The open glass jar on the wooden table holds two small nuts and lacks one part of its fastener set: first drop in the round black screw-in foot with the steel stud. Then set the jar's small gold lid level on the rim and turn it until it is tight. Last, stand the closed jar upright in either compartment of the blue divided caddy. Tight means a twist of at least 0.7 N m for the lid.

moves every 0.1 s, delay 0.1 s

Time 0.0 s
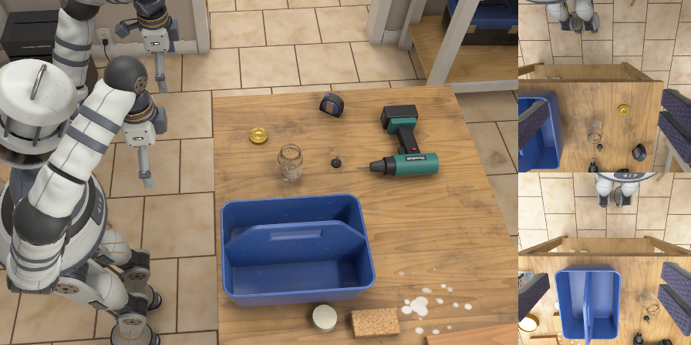C556 R443705395500600500493500600120e408682348 L442710461500600500493500600120e393686494

hold
R503505500500500501500e498500502 L503505500500500501500
R507515501500500502500e508508499 L510518501500500503500e517514506
R511528501500500504500e526523492 L522539502499500508500e534528508
R521542501500500507500e541536492 L531555502499500512500e543538506
R526548501499500509500e541540498 L529557502499500512500e541540503
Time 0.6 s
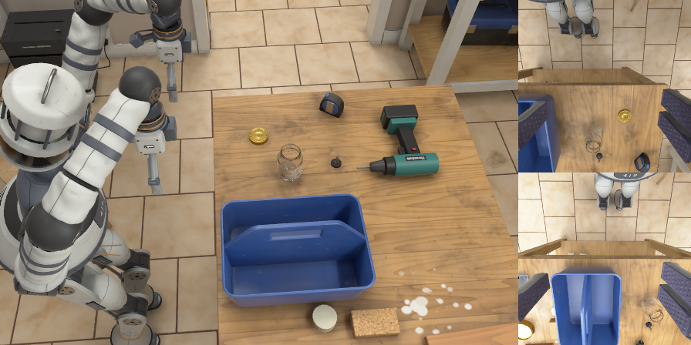C556 R449717395494600500493500600120e417690346 L450725462489599499493500600120e405696496

R521541501499500509500e532536503 L520545501499500509500e530536502
R511526501e520525503 L509528501500500505500e518524501
R503510500500500502500 L503510500
R500501500 L500500499500500500500
hold
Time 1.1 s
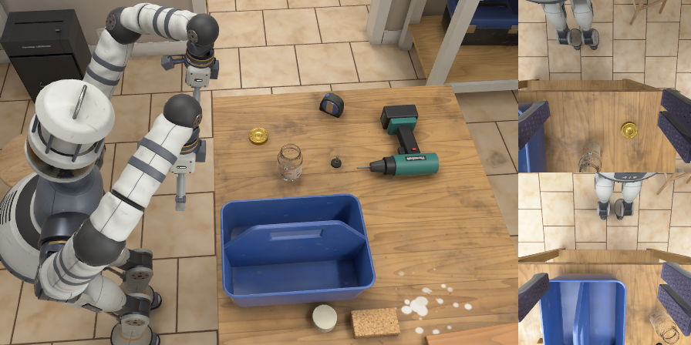C556 R454728395486599499493500600120e426700347 L455737462481598499493500600120e414706497

hold
hold
R504506504501500497470 L508505500499501498460
R509513510502499493500 L517509501497503495460
R518523519503498488500e505504497 L531515503495505491460
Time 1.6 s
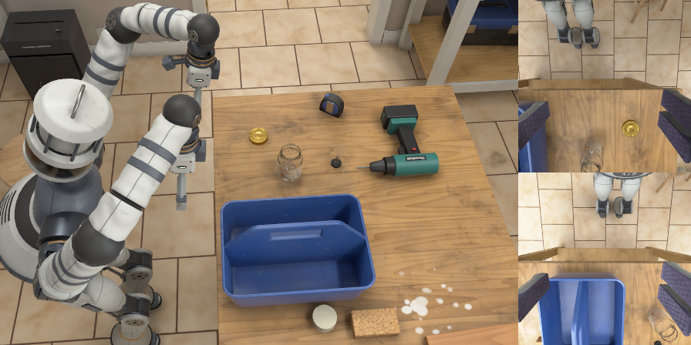C556 R456731397490599500493499600119e426700347 L459739462484599497495502600120e415707497

R525531526504497483500e513510495 L542520503493507487500
R529536531505497479500e520515493 L551524503493507484500
R530537533506496478500e524519494 L554525503493508482460
R530537534507496478500e521518498 L554524504493508481460
R530538535507496477500e515513503 L555525504493508481460
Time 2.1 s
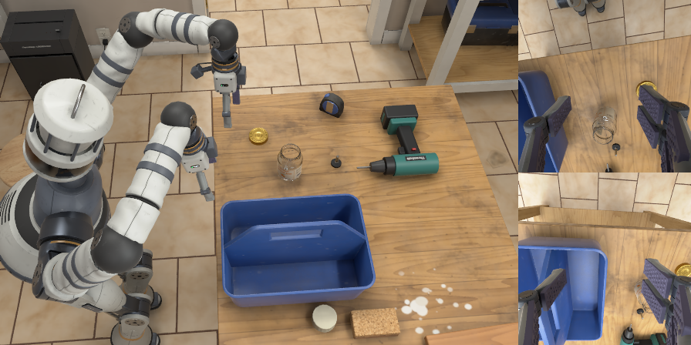C556 R470749412523597508486496599090e435707346 L483751464508599486511514598080e421714501

R530537535506497477500e509507509 L555524504494508481460
R530538535505497476500e507505514 L555524504494508480460
R531538533505497477500e507506519 L554525504495507480469
R530538534505496477500e508507524 L555525504495507480500
R529537534505496477500e508509530 L555524504496507480500
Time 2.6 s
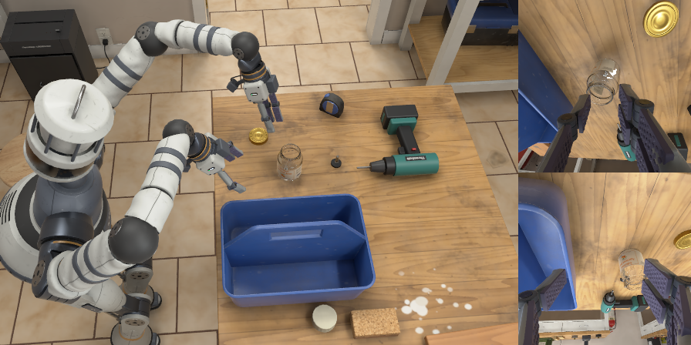C556 R486768430558580516480495598090e440711355 L511763465534590473529517594034e429725504

R529537534504496476500e508512536 L555524504496507479500
R529539534504497477500e510520542 L554525504497507479500
R528537533504497477500e511527544 L554524504497506479500
R525533530503497479500 L548528504497505479500
R520527525503498482500 L540532503498505479500
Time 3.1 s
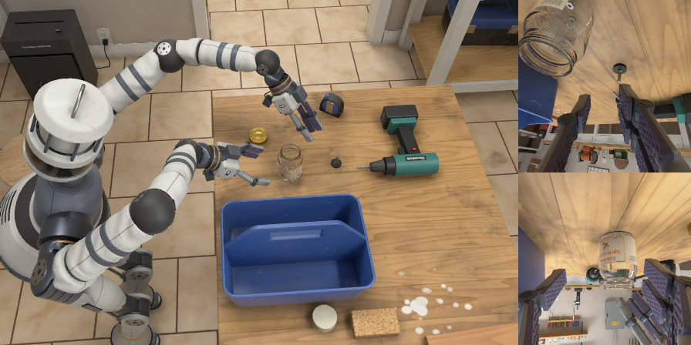C556 R501786446583551522475499597090e445722376 L538776467558572463545509589034e438741502

R512516517502498488500 L525533502499504481500
R506508509502499493500 L513532501499503485500
L505522501499502490500
R500502501 L502512501
L500503500499500498500
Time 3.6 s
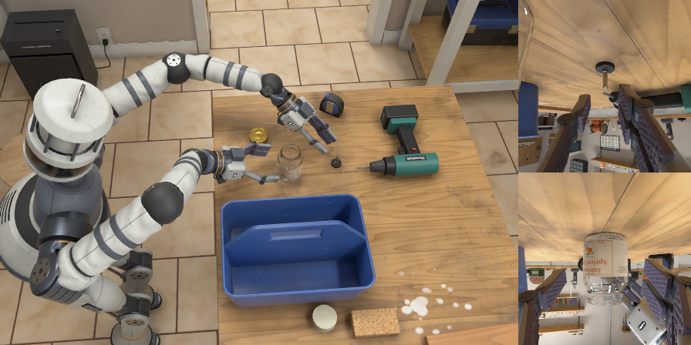C556 R504791451588541524474500596090e446728382 L545789468570558458551500586034e439752506

L499501499
hold
hold
R506501502 L505505498
R513503504 L509509495
R523506506 L515516492
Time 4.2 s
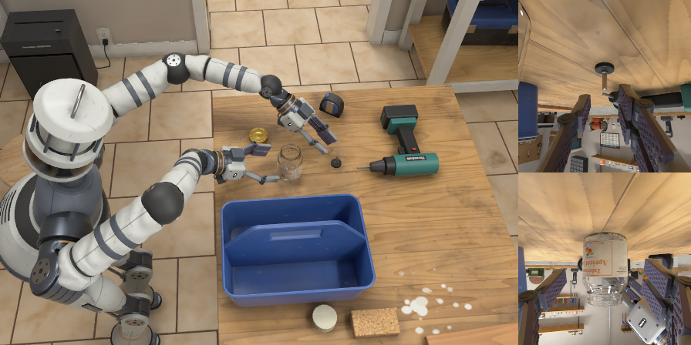C556 R506791451588541524473500596090e446730383 L546790467570557458551501586034e440753504

R530508508 L518519491501499499500
R528507508 L516516491
R521505506 L511511494
R513503503 L505505497
R507502502500499500500 L502503499
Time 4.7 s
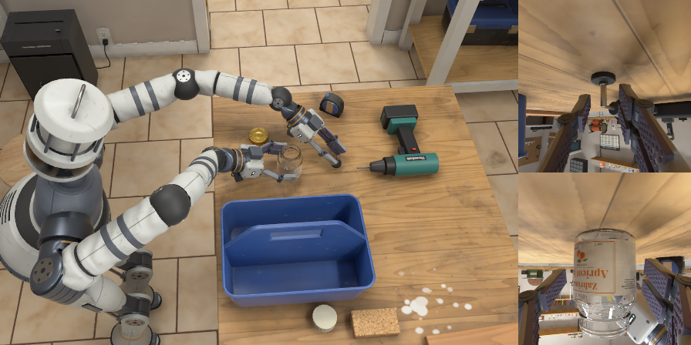C556 R518795455588541524474500596090e448737386 L553797464571557459551500586034e445759496

hold
hold
hold
R500500500500500500465 L500500500500500500466
Re503504498
hold
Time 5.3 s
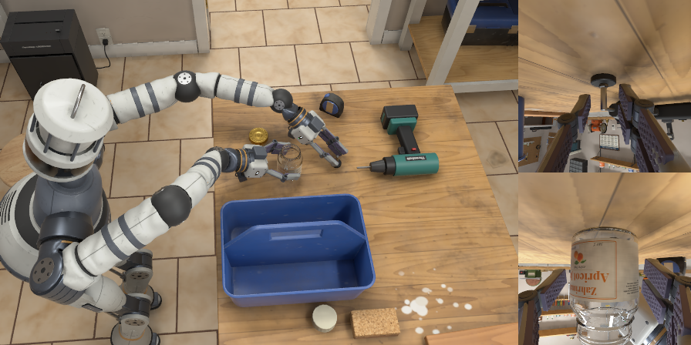C556 R519795455588541525473500596090e449738386 L553798463571557459551499586034e445759496

R501500500
hold
hold
hold
hold
R498496497500501500500 L499494500
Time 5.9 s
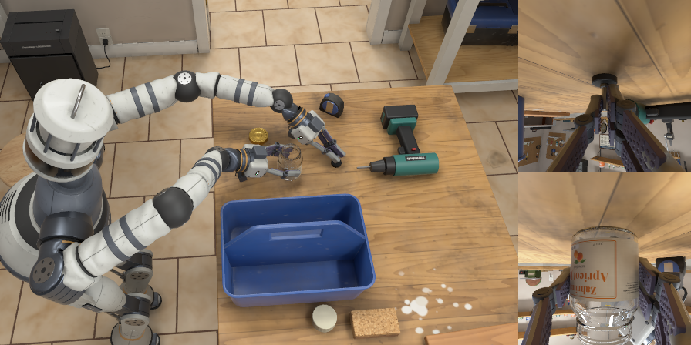C556 R519795455588541525473500596069e449738385 L553798463571557459551499586006e445759496

R494492493500503500500 L497487498500502501500
R486489483499508501500 L488477493502506502500
R477490473499514501500 L477471487503511503500
R469493463500519501500 L466469482504516504500e489482516
R466498459500522500500 L458471477504521505500
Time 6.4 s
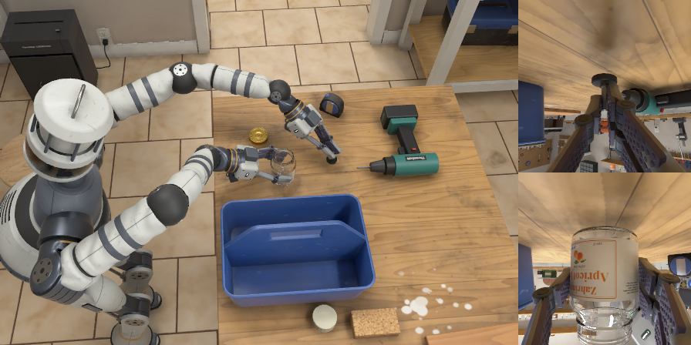C556 R510791445590542510489500599069e447731383 L545786459563561452561498579006e442752500

R470503463499520499500e495494503 L454472475503524504500
R476507471499516498500e501504502 L453470474501525503500
R486509483499510499500e505510501 L453471475500525503500
R495509493e506512501 L453471474499525502500
R499506498500502500500 L453471474497525501500
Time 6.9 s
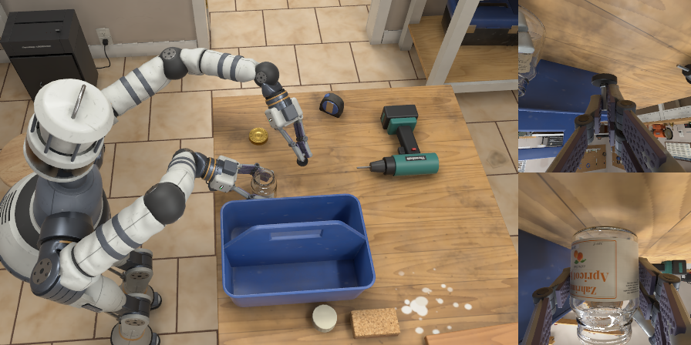C556 R500794433591541489512500599069e447732384 L522771446537565434588499548006e437745506

L453473475496524500500
R500500500 L456474477495523499500
R500500500 L461482479494520499500
L472497485495514499500
L483511491496509500500
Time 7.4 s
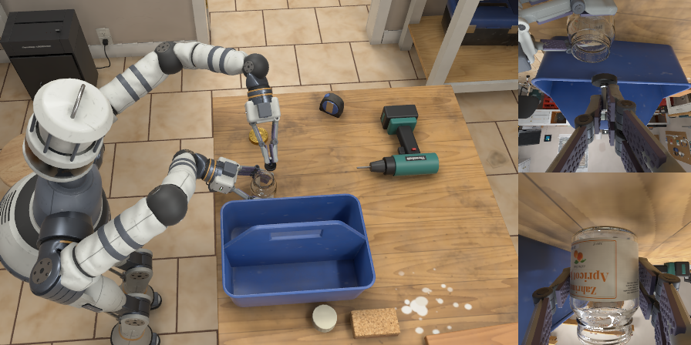C556 R500795432591541489512500599069e447733384 L501762435513559420599499516006e435745509

L493516496
L498515498
L500509500
hold
hold
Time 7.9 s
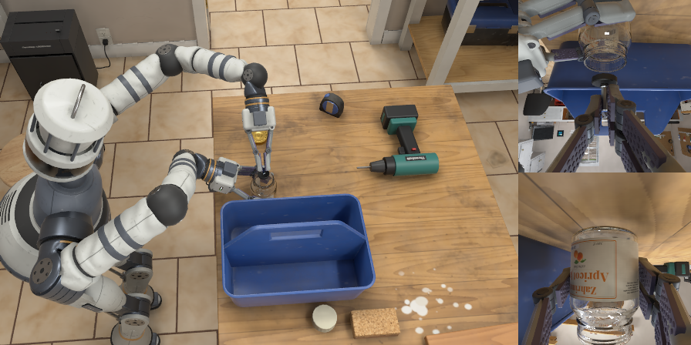C556 R500795432591541489512500599069e447733384 L500767434510557419599500512006e435748510

hold
L500503500
L500507501
L500511501500501500500e501509501
L501513502
L501510501
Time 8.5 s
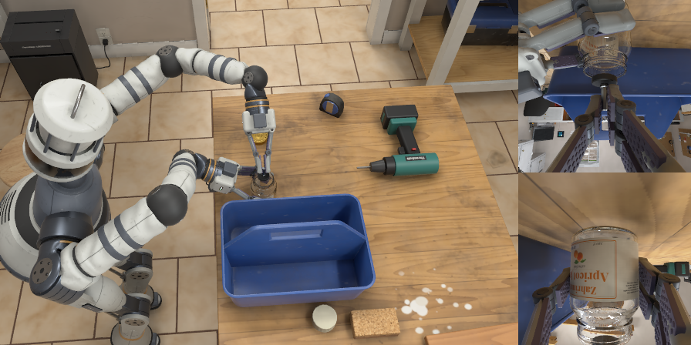C556 R500795432591541489512500599069e447732384 L500771435509557419599500511006e435751511

L500506501500500500524
L499503500
hold
hold
hold
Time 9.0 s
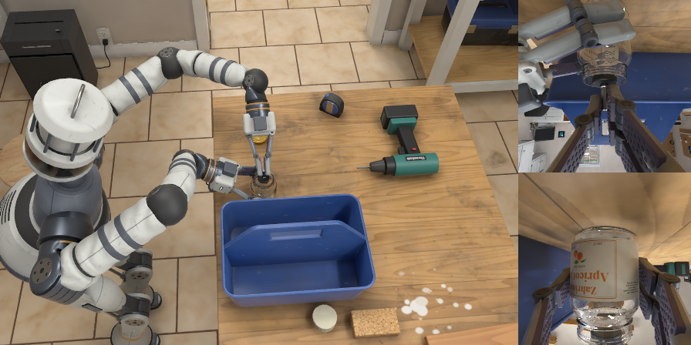C556 R500795432591541489512500599069e447732384 L500773435509557419599500511011e435752511

hold
hold
hold
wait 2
L500496501501499501540
L500493505503497504540
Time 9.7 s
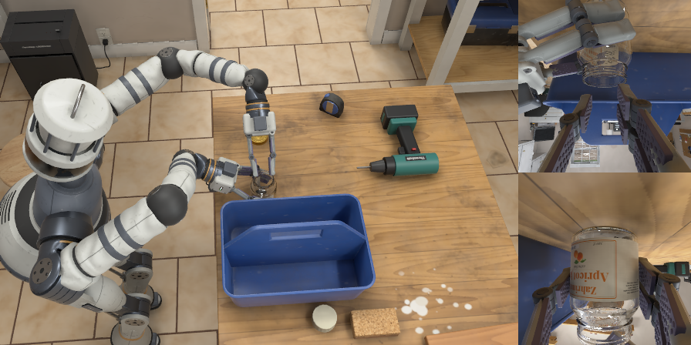C556 R500795432591541489512500599069e447732384 L500773435509557419599500511030e435751511

L500495513506492511540
L499500522510486518540
L498507531514480523540
L498513537516475526540
L498516540518471527540
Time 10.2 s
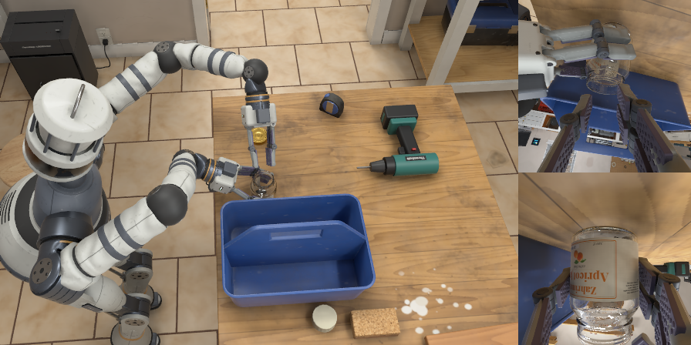C556 R500795432591541489512500599069e447733384 L499773445509572431591523535035e433743511

L498517540518470525540
L498517540519468523500e499487495
L498517539519467520500
L498517540520465518500
L498516540520465515500
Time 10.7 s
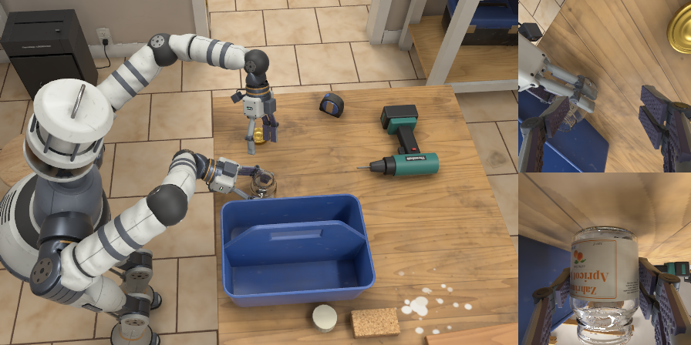C556 R500795432591541489512500599069e447733384 L498782465505592461543533584083e431736509

L498516540520463513500
L498516539520464510500
L498514534518468506500e501494495
L499511528515474504500e501499497
L499506517509484502500e501498497
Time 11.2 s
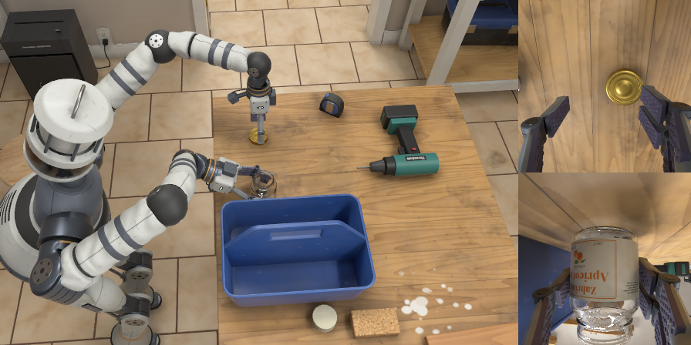C556 R500795432591541489512500599069e447733384 L497789484501600494482506598083e432732506

L500503508505493501500e501498497
hold
hold
hold
L499507500
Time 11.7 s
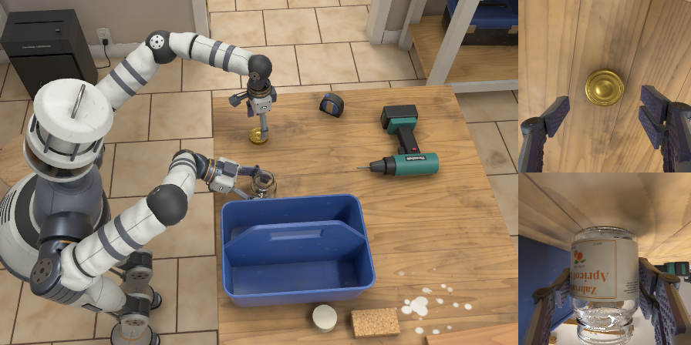C556 R500795432591541489512500599069e447733384 L497791487500600500472500596083e432732505

L499514500
L498522500
L498525499
L499522499
L500515500
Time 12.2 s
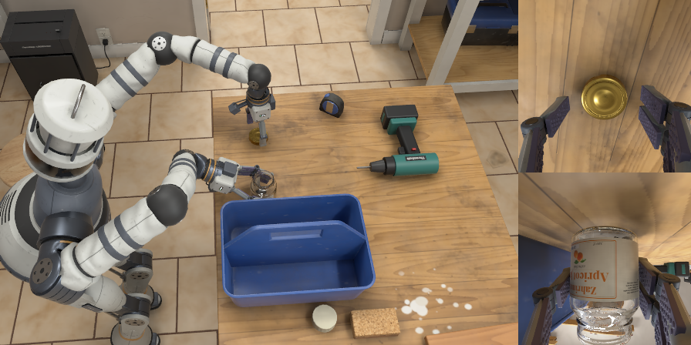C556 R500795432591541489512500599069e447733384 L496801487500600501472499596083e432735507

L500507500
L500503500
hold
hold
L500500500499500500462
hold
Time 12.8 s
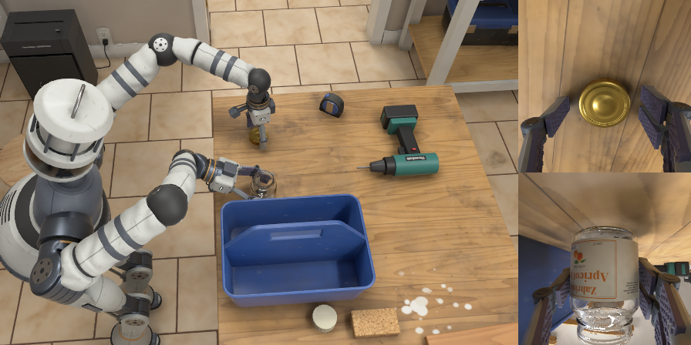C556 R500795432591541489512500599069e447733384 L496803487500600500472500596083e433735507

hold
hold
hold
hold
hold
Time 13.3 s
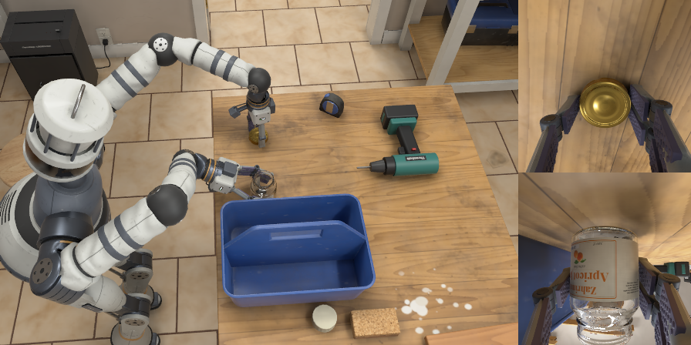C556 R500795432591541489512500599069e447733384 L496803487500600500472500596059e433735507

hold
L500494499500499500500
L500486497500497500500
L501475488500489500500
L502467478500481500500e504485485
L503464467501472500500e506483478
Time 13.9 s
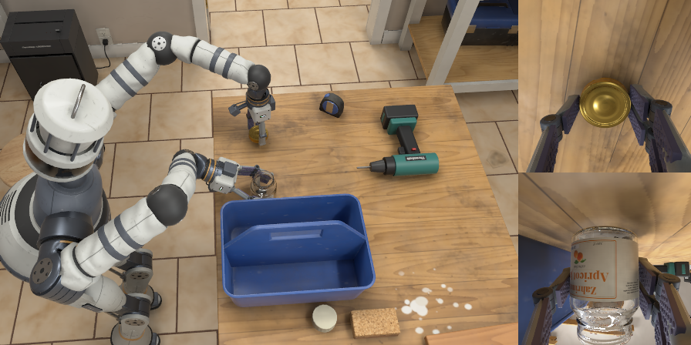C556 R500795433591541489512500599069e447733384 L497795484500600500462500592059e433731504

L503463459500466500500
L503463455500462500500
L503464455500462500500
L503464455499462500500
L504463455499461500500
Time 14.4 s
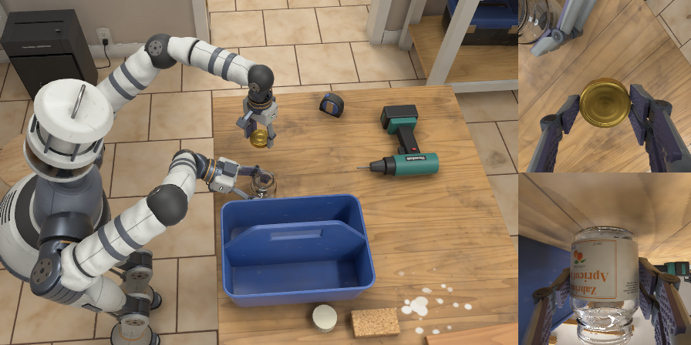C556 R500795433591541489512500599069e447733384 L498777463500600501415500553059e436721486

L504466458500463500500
L503470462500468500500e506497461
L502480473500477500500
L501488484499486500500
L501496494
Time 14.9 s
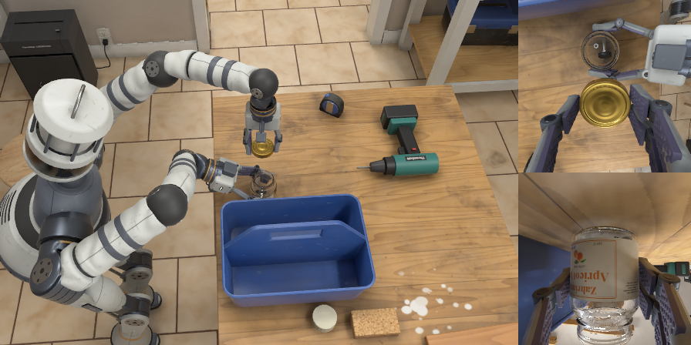C556 R500795432591541489512500599069e447733384 L499762445500600500400500501059e438719469

L501499499500498499500
hold
L500500500500500500500
hold
L500500500
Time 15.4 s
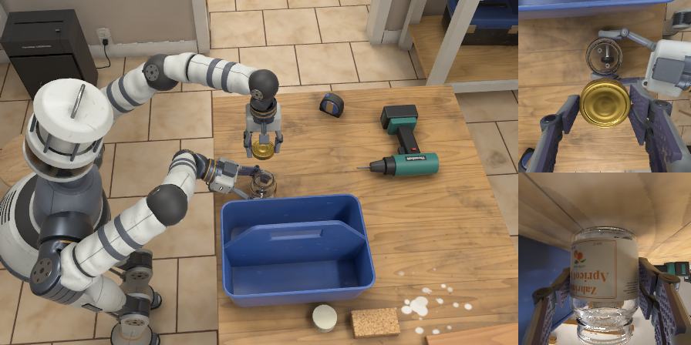C556 R500795432591541489512500599069e447732384 L500761444500600500400500498059e438719468

hold
L500502497
L500506491
L501513483
L501520475
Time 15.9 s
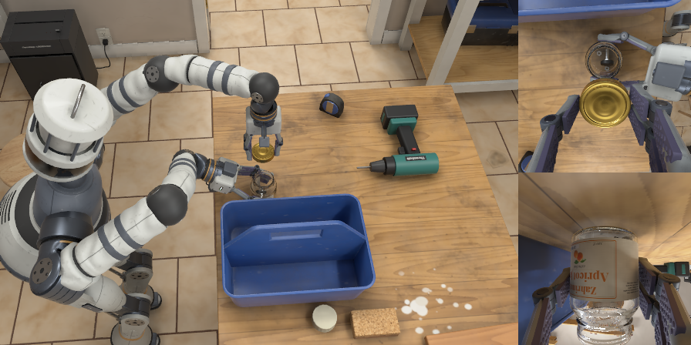C556 R500795432591541489512500599069e447732384 L500763440500600500400500498059e439719467

L501526475
L501528483
L501523492
L500515497
L500508499
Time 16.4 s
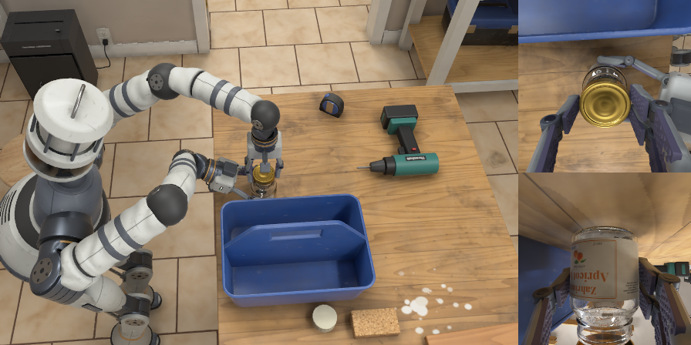C556 R500795432591541489512500599069e447732384 L500775432500600500400500498059e441722465

hold
hold
hold
L500501500
L500502500
L500504500
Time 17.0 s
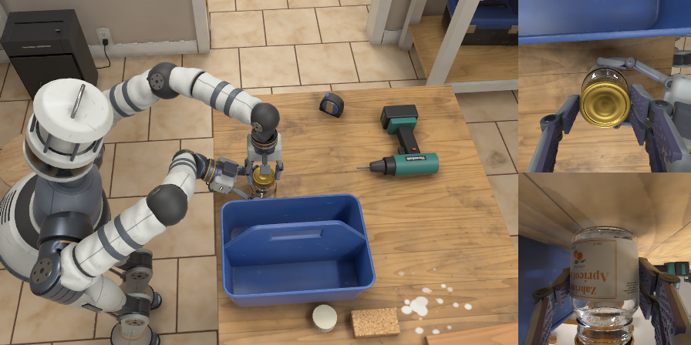C556 R500795432591541489512500599069e447732384 L500776432500600500400500498059e441722465

L499505500
L499504500
L500502500
hold
hold
hold
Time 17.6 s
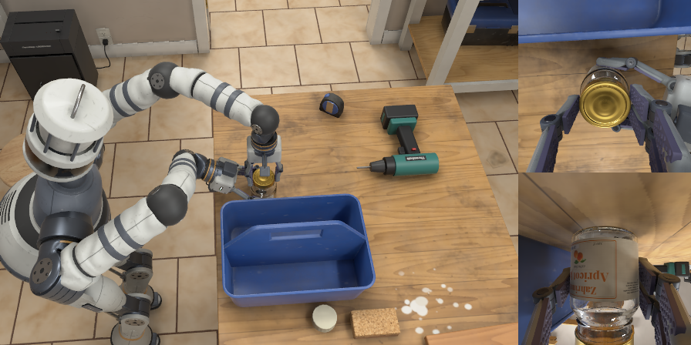C556 R500795432591541489512500599069e447732384 L500778432500600500400500498059e441722465

L500502500
L500503500
L500504500
L500503500500503500500
L500503500500518500500e503505504
L500503500500536500500
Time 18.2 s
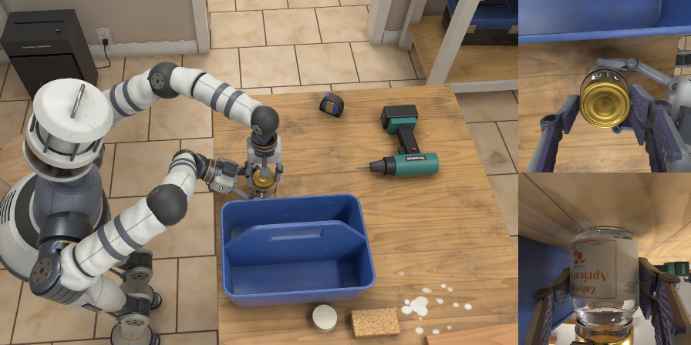C556 R500795432591541489512500599069e447733384 L500779432500600500400500502059e441723466

L499503500500550500500
L499503500500557500500
L499503500500558500500e505507506
L499503500500559501500
L499503500500559501500
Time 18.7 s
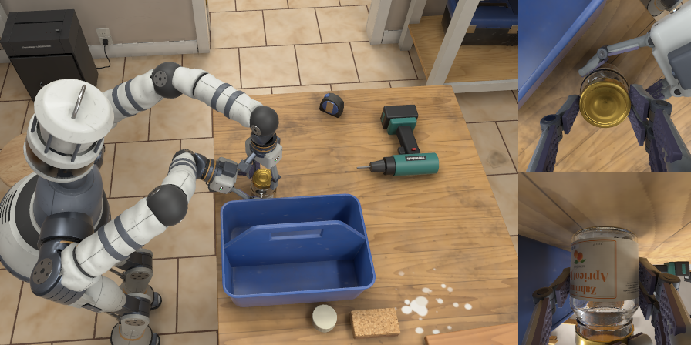C556 R500795432591541489512500599069e448733383 L500779432500600500440500580059e443726469

L499503500500559500500
L499503500500560500500e505508506
L499502500500559501500
L500502501500559501500
L499502501500560501500
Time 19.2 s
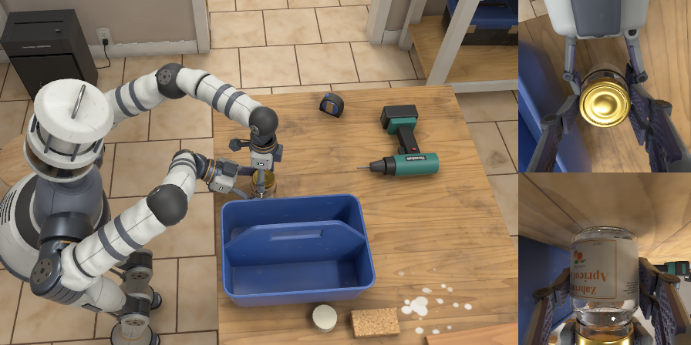C556 R500795432591541489512500599069e447733384 L500779432500600500538500592059e444728471

L499502501500559500500e504508505
L499502501500559500500
L500502501500559501500
L500502501501559501500
L500501501501559500500
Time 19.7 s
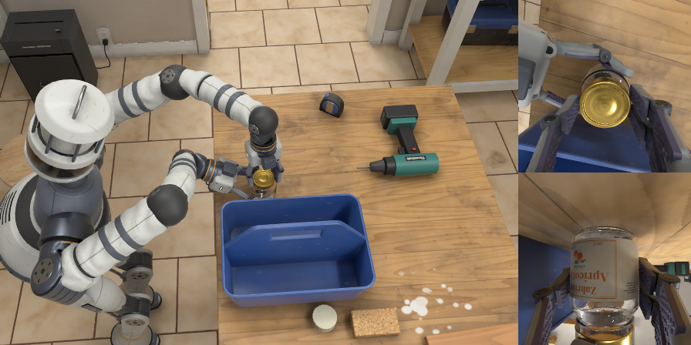C556 R500795433590541489512500599069e448733383 L500779433500600500599500514059e445731472

L500501501500559500500e503506503
L500501501500559501500
L500501501500559501500
L500502500500558500500e503506502
L500501500500554500500
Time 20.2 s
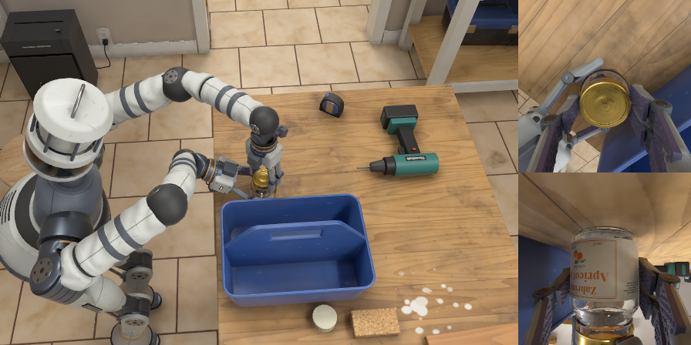C556 R500795433591541489512500599069e447733384 L500780433500600500562500422059e446734473

L500501500500547500500
L500501500501539500500
L500500501501532500500
L499501500500526501500e502504500
L499501501500517500500
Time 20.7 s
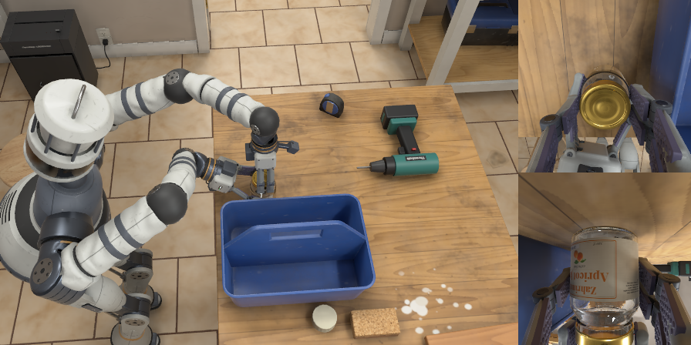C556 R500795432590540486516500599069e447733385 L500779433500600500500500400059e447735472

hold
hold
R501500500501496500526
hold
hold
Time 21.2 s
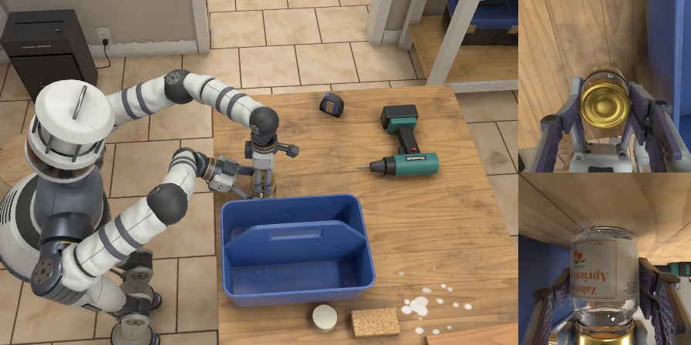C556 R500795432590541486515501599069e447733385 L500780433501600500491500400059e447735473

hold
hold
hold
R499500501 L500500500
R493499502 L500494500
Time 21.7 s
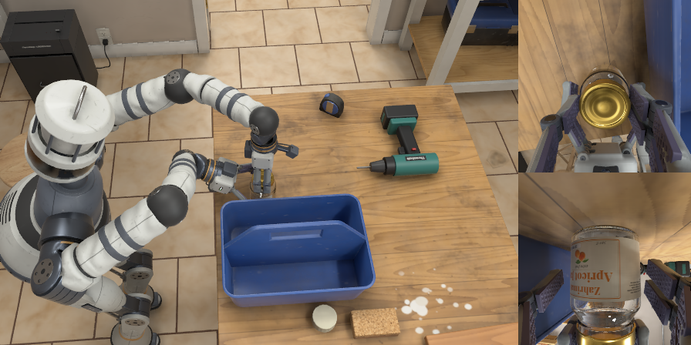C556 R500795432591541489512500599096e448733383 L500780433500600500488500401059e447735473

R484496502 L499486500500500499500
R474489503 L498471500500500498500
R468483504 L496461500500499497500
R474478503 L494454498499496497500
R484478502 L491454496498491497500
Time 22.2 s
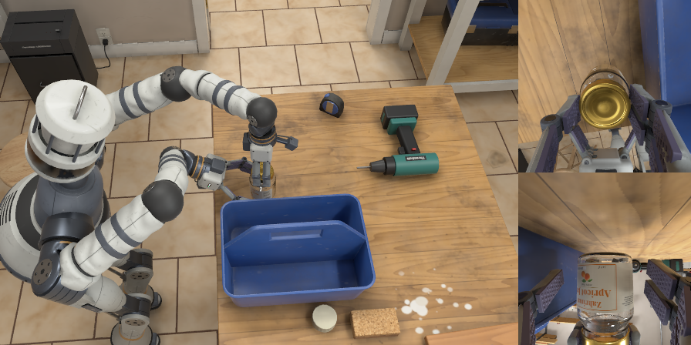C556 R489790434591541490511500599096e444727385 L499767433503600500489500401059e444728470

R494485501 L486456491497480496500
R498493500 L480459486496470496500
R500498500 L474460482494463497500
L472462480493460498500
L472463480492458498500
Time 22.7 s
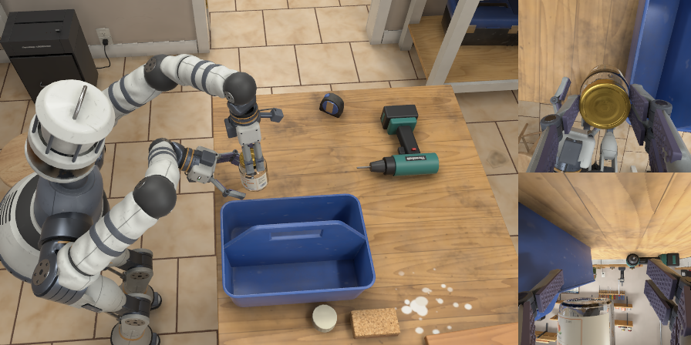C556 R487784434591541489512500599096e442724384 L489745426511599496535492407059e435715468

L474465479491458498500
L482476476490458499500
L493490472490458499500e494492487
Re502502500 L506507467489458500500e504502485
L515519465489460500500e506506481
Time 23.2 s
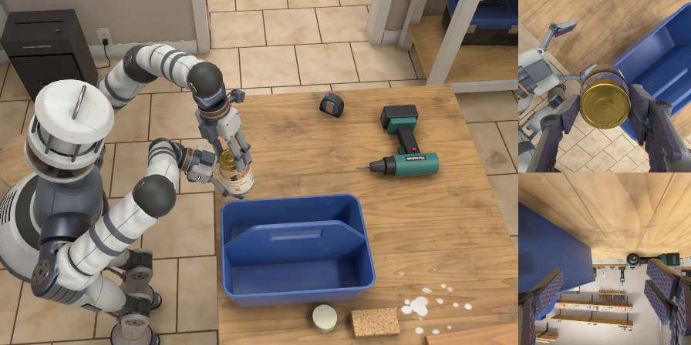C556 R487784434591540489512500599096e442724384 L481734414519598491588479458059e430709463

L517523469490466500500e507509483
L514517475491473499500
L509510485494483499500
L505506493497492500500
hold
